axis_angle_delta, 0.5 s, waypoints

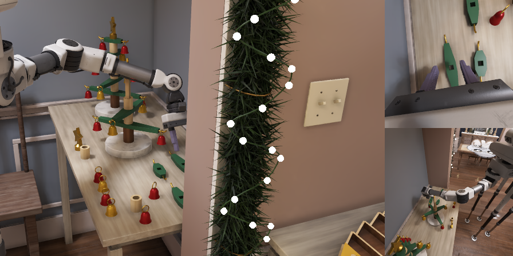R 808 -178 85, -16 -45 -88, -94 33 0, 52. Base. Camera -274 -1118 800, 70 59 -41, 66 -75 4

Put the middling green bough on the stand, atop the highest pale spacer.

position: 0.0 0.1 -6.7; rotation: 0.01 -0.09 -1.00 0.5
base: 0.0 0.0 0.0
